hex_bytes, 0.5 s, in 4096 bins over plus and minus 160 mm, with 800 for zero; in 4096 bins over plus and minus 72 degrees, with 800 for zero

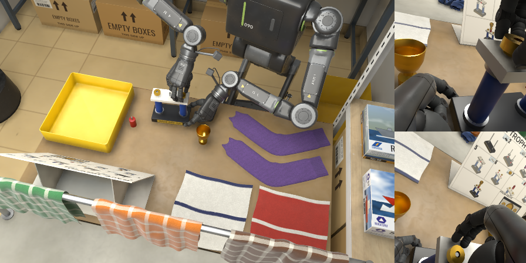R -44 1021 816, -2 100 -2, -50 -3 -86, 31, tips 15 24 124, 24 69 126, 7 70 126, -10 40 66, -22 39 59. L -26 1155 814, -76 64 9, 11 0 99, 51, tips 14 -2 124, 14 -91 125, 6 -45 63, -10 -43 56, -22 -41 51. Base. Camera 1173, 1 84 54, 100 -1 0

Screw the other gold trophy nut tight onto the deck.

7F47F58067FF8233E7ADC800800800800800800800800800800800800800800800802803803800800800A17800800800800800800800800800800800800800800800800800800
